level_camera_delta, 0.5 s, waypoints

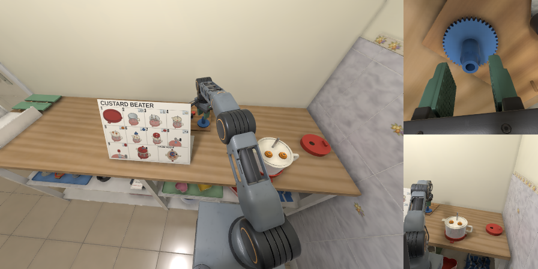R 10 539 615, 0 100 0, -70 0 72, 39. Base. Camera 627, 0 76 65, 100 0 0

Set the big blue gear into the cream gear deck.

R501544500500500500500 B500500500
